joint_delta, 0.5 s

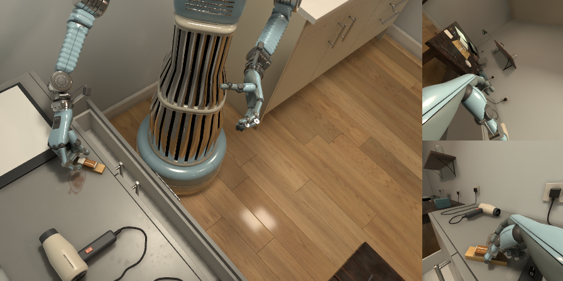R joints 5 36 -8 63 103 -25 -27, 517 -336 534, 14 62 -77, 98 -22 0, 15, tips 17 61 127, 17 116 127, 7 70 81, -9 63 72, -21 60 63. L joints -28 22 -22 118 45 10 64, 378 106 737, 45 -89 12, -89 -44 10, 108, tips 16 -23 126, 25 -155 127, 7 -155 127, -11 -156 122, -28 -156 103. Torso joints 550. Camera 1135 -75 1709, -53 10 -84, -5 99 16

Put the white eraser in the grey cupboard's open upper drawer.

R509478505477501501474499t499501500i500500500m501499500r500500500l501499500 L500500500501500499500500
